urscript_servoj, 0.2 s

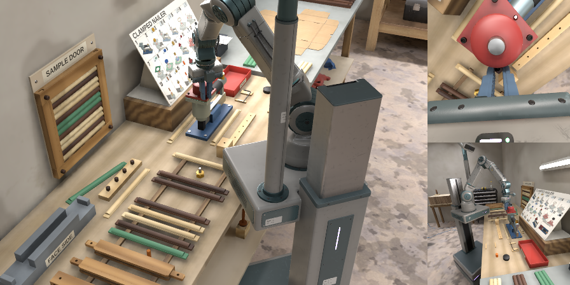R joints -69 31 -53 119 35 46 -11, 440 188 191, 0 0 -100, 10 -99 0, 12. Torso joints 532. Base. Camera -1114 654 1179, 77 -24 -59, -31 -95 -1
servoj([-1.2010, 0.5489, -0.9168, 2.0825, 0.6086, 0.8037, -0.1909])
rq_move(227)
set_torso([0.532])
set_base([0.000, 0.000, 0.0000])

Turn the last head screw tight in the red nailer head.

servoj([-1.1178, 0.5013, -0.8069, 2.0846, 0.5207, 0.7659, -0.5892])
set_base([0.000, 0.000, 0.0002])
